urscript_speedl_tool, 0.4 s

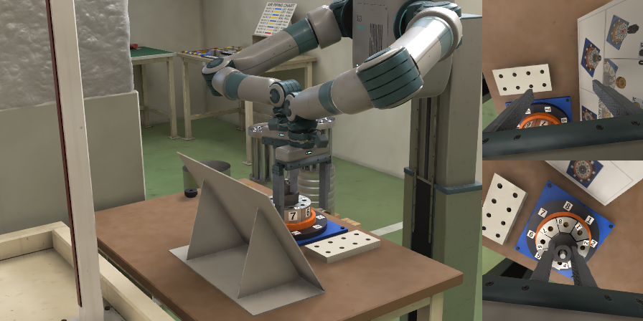R 108 597 1797, 0 100 1, -83 0 56, 33. L 131 587 1576, -1 100 1, -82 0 -58, 128. Base. Camera 725, -1 28 96, 100 3 0

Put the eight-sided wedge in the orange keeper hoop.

speedl(in_tool([-0.001, 0.000, 0.047, 0.00, 0.01, 0.00]), a=5) # right
rq_move(253) # right
speedl(in_tool([0.000, 0.000, 0.000, 0.00, 0.00, 0.00]), a=5) # left
rq_move(0) # left
set_base([0.000, 0.000, 0.000])
